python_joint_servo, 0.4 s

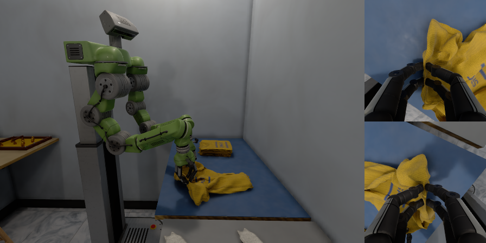R joints 11 -39 66 85 135 137 -85, 399 -233 93, 10 9 -99, -91 -40 -13, 0, tips 18 -9 146, 18 6 147, -18 7 147, -18 -9 147. L joints -33 -12 41 83 126 139 -66, 407 -8 55, 5 -1 -100, 70 -71 4, 0, tips 18 6 146, 18 -8 146, -18 -6 147, -18 6 144. Torso joints 719. Base. Camera 408 -1009 563, -3 97 -24, 100 3 -1
right.servo_j([0.193, -0.681, 1.153, 1.484, 2.348, 2.391, -1.480])
right.gripper.move(0.000)
right.move_thumb(0.018, -0.009, 0.146)
right.move_index(0.018, 0.006, 0.147)
right.move_middle(-0.018, 0.007, 0.147)
right.move_ring(-0.018, -0.009, 0.147)
left.servo_j([-0.575, -0.213, 0.708, 1.447, 2.192, 2.425, -1.148])
left.gripper.move(0.000)
left.move_thumb(0.018, 0.006, 0.146)
left.move_index(0.018, -0.008, 0.146)
left.move_middle(-0.018, -0.006, 0.147)
left.move_ring(-0.018, 0.006, 0.144)
torso.move(0.719)
base.move(0.000, 0.000, 0.000)

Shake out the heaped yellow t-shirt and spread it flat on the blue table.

right.servo_j([0.156, -0.563, 1.155, 1.428, 2.328, 2.415, -1.370])
right.move_thumb(0.018, 0.037, 0.109)
right.move_index(0.018, -0.048, 0.086)
right.move_middle(-0.018, -0.049, 0.085)
right.move_ring(-0.018, 0.049, 0.085)
left.servo_j([-0.516, -0.179, 0.769, 1.443, 2.107, 2.495, -1.088])
left.move_thumb(0.018, -0.036, 0.110)
left.move_index(0.018, 0.046, 0.089)
left.move_middle(-0.018, 0.048, 0.086)
left.move_ring(-0.018, -0.045, 0.093)
